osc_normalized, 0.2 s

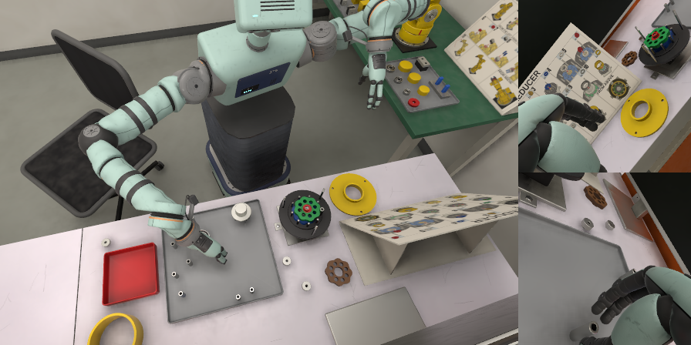R 596 -362 47, 0 0 -100, 85 52 0, 24, tips 12 21 104, 20 57 106, 5 57 106. L 419 209 241, 0 0 -100, -94 33 0, 81, tips 13 10 103, 18 -89 104, 3 -90 105. Base. Camera 827 -345 832, -45 23 -86, 45 90 1

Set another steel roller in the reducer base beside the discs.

[-0.002, -0.002, -0.028, 0.000, 0.000, 0.000, 0.40, 0.000, 0.000, 0.000, 0.000, 0.000, 0.000, 0.000, 0.000, 0.000, 0.000, 0.000, 0.000, 0.000, 0.000, 0.000, -1.00, 0.000, 0.000, 0.000, 0.000, 0.000, 0.000, 0.000, 0.000, 0.000, 0.000, 0.000, 0.000]
